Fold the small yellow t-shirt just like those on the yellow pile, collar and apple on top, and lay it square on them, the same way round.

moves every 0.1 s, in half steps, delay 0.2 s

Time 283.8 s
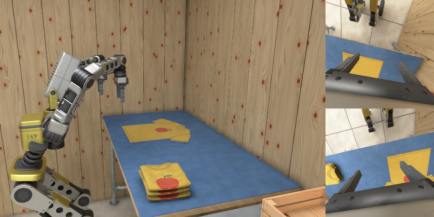C515 R442582615500600500467500594110e410544552 L398586681500600500467500594110e333553703

hold
B502500504
B505500516
B511500532
B516501547
L499500503 B520501559
R499500503 B523501567
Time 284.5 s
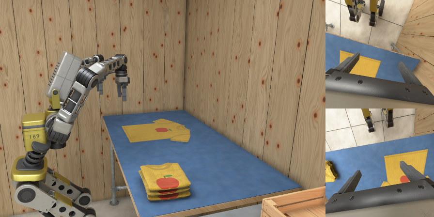C515 R444582624500600500459500591110e417544560 L395586687500600500459500591110e328553703

R499500503 L498500501 B525501571
B525502572
B523502568
B520502561
B517501550
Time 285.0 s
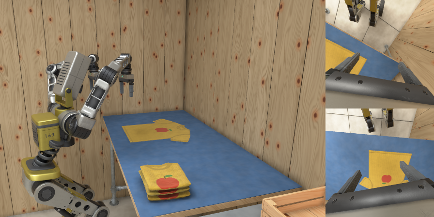C515 R445582656500600500437500578110e436544586 L381586703500600500437500578110e312553702

B512500536
B507500520
L501500497 B503500504
R501500497 L502500499 B502500489
B505500475
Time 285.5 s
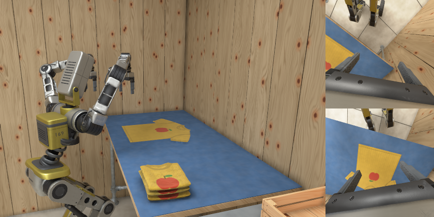C515 R443582669500600500429500570110e442544599 L374586709500600500429500570110e306553700

B509500462
R502500499 L503500501 B512499450
B515499440
B517499432
B518499427
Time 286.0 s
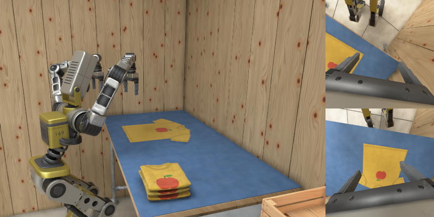C515 R455582659500600500440500580110e443544589 L393586709500600500440500580110e324553710

L502500499 B518499424
R501500497 B518499423
B517499425
B516499431
B515499438
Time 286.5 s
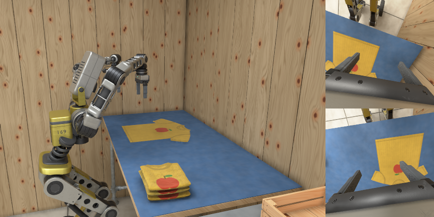C515 R472582637500600500464500593110e442544573 L427586702500600500464500593110e361553723

B513499447
B510499458
R499500503 L498500501 B507500470
B504500484
L497500504
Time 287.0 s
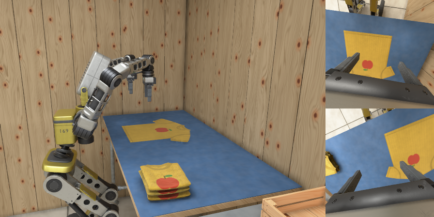C515 R481582620500600500482500598110e439544563 L448586693500600500482500598110e387553725

hold
hold
hold
hold
B500500495
B500500482
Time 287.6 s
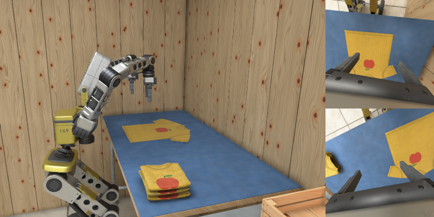C515 R481582620500600500483500598110e439544563 L448586693500600500483500598110e388553725

B500500464
R501500497 B500500448
L501500497 B500500441
B500500443
B500500452
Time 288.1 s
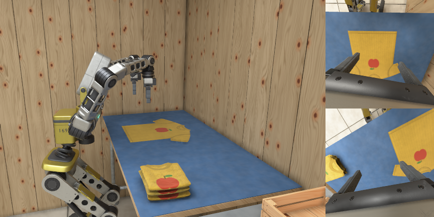C515 R480582608500600500494500600110e431544555 L457586684500600500494500600110e402553723

B500500468
B500500487
R499500503 L499500503
hold
hold
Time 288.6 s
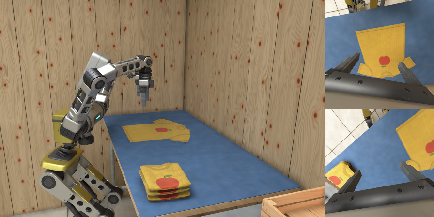C515 R478582595500600500507500600110e424544550 L464586674500600500507500600110e413553720

hold
hold
L501500502
L502498508497496499500
L502496515496494497500
L504492523493492495500e482506512
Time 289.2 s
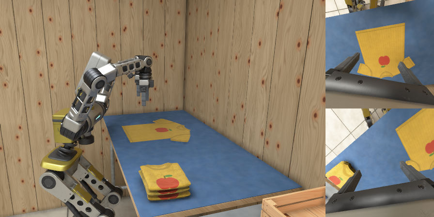C515 R478582596500600500506500600110e424544551 L464586675500600499506501600110e412553720

L505490529492488493500e477508515
L505490538490484494500e475514521
L505492545487484493500e472518525
L506492552484482493500e468524529
L506494556481480490500e465528531
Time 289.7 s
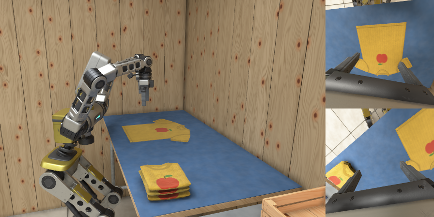C515 R478582596500600500506500600110e424544551 L465584684506599491494510599110e406557726

L506496563479478491500e464534534
L505500566479478491500e465542536
L504506569476478490500e468548536
L507512570472478491500e469554535
L509520569470478492500e474560535
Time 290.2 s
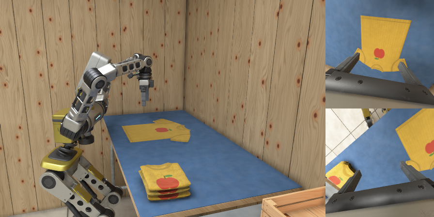C515 R478582596500600500506500600110e424544551 L467583700518595473477530592110e397567735

L511528565469480494500e482566533
L514536558469484494500e490570531
L521544550468486495500e498574529
L527550540469488497500e507576526
L535554526469492499500
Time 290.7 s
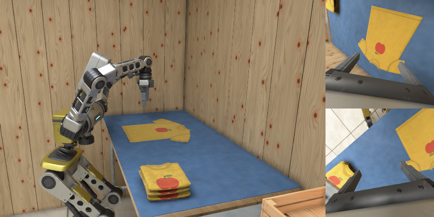C515 R478582596500600500506500600110e424544551 L471591717529582451465557574110e393585744

L543556511469496499500e534572515
L550558495470500500500e541570512
L557556479474504503500e552562503
L562550463479508503500e563554497
Re500500500 L565546448483510503500e569546491
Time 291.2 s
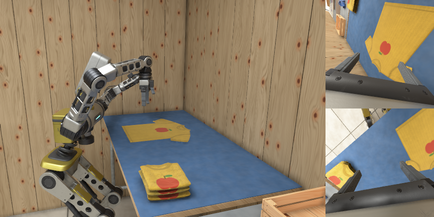C515 R478582596500600500506500600110e424544551 L483606718530565431463575555110e403604747

L567538435488512502500e573534487
L567528423494514501500e579518481
L562524415499516503500e580506476
L557518413505518504500e582492470
L551516414512516505500e575482467
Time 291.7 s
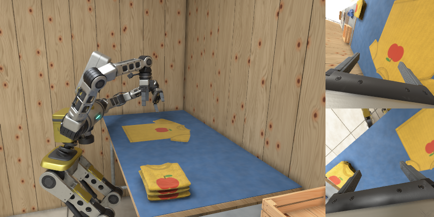C515 R478582596500600500506500600110e424544551 L500616700519559422468579552110e423612743

Re500500500 L544514418518514504500e569470464
Re498502501 L538516428525514504500e561462461
L531516441530512504500e557458459
L526516456534508504500e546454460
L521512468536506503500e536448462
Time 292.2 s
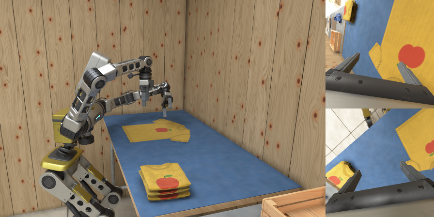C515 R478582596500600500506500600110e424544551 L511620680506573432473567569110e441603732

L521508479537504500500e531446462
L520504491538502499500e529450461
L518498499538500499500e520446461
L516492507537498497500e514446464
L514486513535496497500e507452468
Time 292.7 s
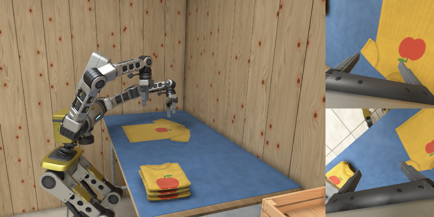C515 R478582596500600500506500600110e424544551 L516622675504592461475539589110e449590721

L514482517532496496500e505452468
L513480520529494495500e502458471
L511476519527494494500e500462475
L509476520524494494500e497466479
L508478518520496495500e495472480
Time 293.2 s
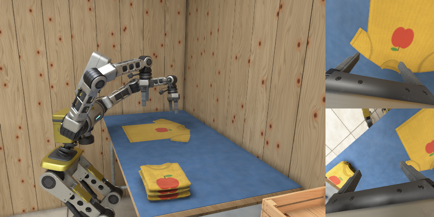C515 R478582596500600500506500600110e424544551 L520617679509599489472513595110e451578713

L505482518518496495500e497478486
L505484513514496497500e496482489
L502488508508496498500e498488492
L502494503503498498500e497492495
L501498502502500499500e499498498
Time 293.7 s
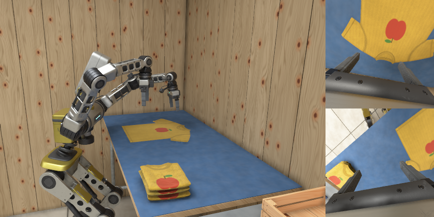C515 R478582596500600500506500600110e424544551 L521612683513599504468500595110e450572710

hold
hold
hold
R497504504500504500500 L503502501
R498508508500510500496e505504497 L505504502500500500496
R496512514500516500500e506504499 L507506501
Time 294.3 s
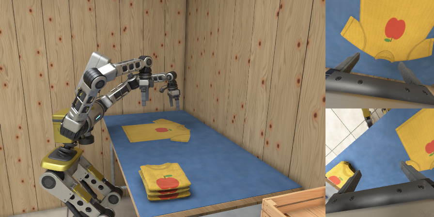C515 R478582596500600500507500600110e424544551 L522612683513599504468500595110e450572709

R494516517500522500495e504502500 L511508499502500499495
R489522525500528500500e501500506 L512512498
R489526529500532500496e504502507 L515514498501500497496
R490528531500536500500e511506503 L517514497
R488530532500538500495e510504506 L519514496501500497495
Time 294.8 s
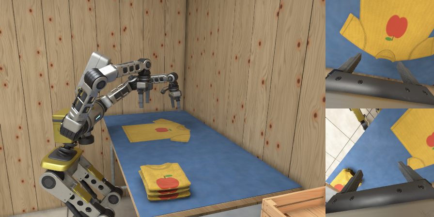C515 R476587601500600500529500596097e425544552 L525614683514599505468499595097e452573708

R490530531500538500500 L518514495
R488530532502536499496 L515516498499500498496
R487530530502536499500 L515516498
R487530530500538500496e505502513 L517514497502500499496
R489530529500538500500 L516514496502500499500
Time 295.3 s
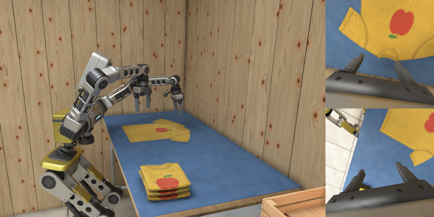C515 R473595609500600500557500582088e426545554 L529618683515599505468500595088e454574706

R489530529500538500496e508504514 L514516497501500497496
R489528529500538500500e503500517 L513516499
R488530527500538500497 L513516499502500499497
R490532526500538500500e504502516 L513516499
R488530527502538499496e509506516 L512516498499500498496
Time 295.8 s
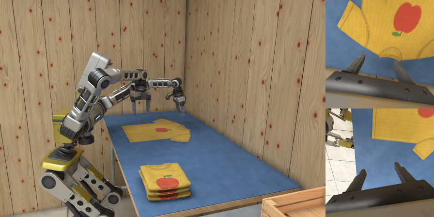C515 R470604618500600500584500554077e427545560 L533622682517598506468499595077e457577703

R488530527503538501500e502502520 L512516498499500498500
R488530527500538500497 L511516499499500498497
R488532527500536500500 L511516499
R490530526500536500497e508506518 L511516499502500499497
R489530525500538500500e510506517 L510518497
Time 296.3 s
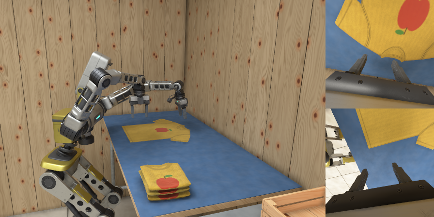C515 R467612625500600500597500523070e427545566 L536627681518598506468500595070e459580702

R489532525500538500497e501502522 L510518497500500500497
R487530526500538500500e498502524 L509516500
R487530526500538500497e506506519 L509516500499500498497
R488532523502538499500e504506519 L508518498
R485532522502538499500e502506520 L507518501
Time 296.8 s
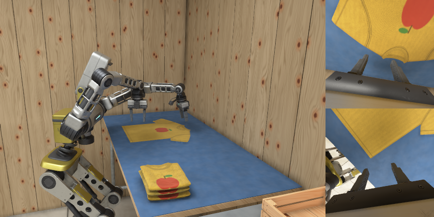C515 R464620632500600500599500487061e429546571 L539631681518598506468500595061e460582700

R485530522500538500500e505508520 L507518501502500499500
R485530522501536502495e510510517 L509518500502500499495
R485532522501538502500e510510517 L508520498
R484532520500538500500e512512516 L508518498
R484532520500538500500e505508520 L506516499
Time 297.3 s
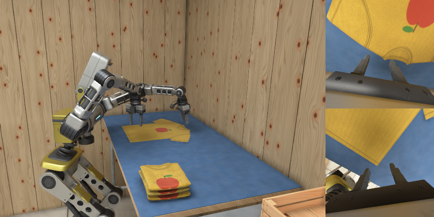C515 R460628638500600500589500454056e431548577 L541636681519598507468499595056e462584699

R484532520500538500495e503508521 L506518499500500500495
R483530519500538500500e510512517 L506520499
R481530520500536500500e511514515 L507520501
R483532519500538500500e512514516 L507520501
R483532519502538499497e506512519 L504520500500500500497
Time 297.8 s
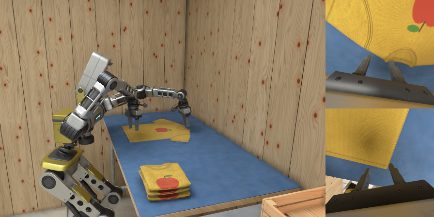C515 R455637643500600500568500427051e433551582 L543641680519598507468499595051e463587698

R483532519500536500500e505512520 L503518498
R484530516500534500500e506514519 L503516498
R485524515500530500500e510514513 L503516501
R488520511500526500500e511514508 L503514501
R491516508500518500500e512512505 L502510499
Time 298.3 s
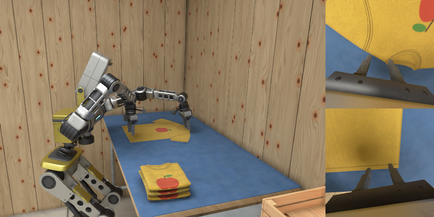C515 R451644647500600500543500410048e434554586 L544645680519598507468499595048e464589697

R494510506500512500500e508508502 L502506499
Re504504500
R500502500
hold
hold
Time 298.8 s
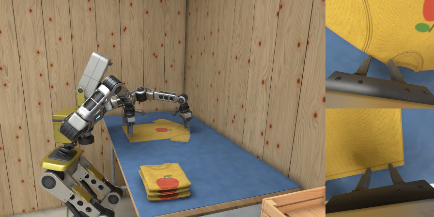C515 R450647649500600500532500405048e437557587 L544647680519598507468499595048e464590697

R500502500 L500502500
R500504500 L500504500
R500508500 L498508501
R498510501e511508499 L497510499
R498512501e516512496 L499512498
R497514499e514512497 L499514498
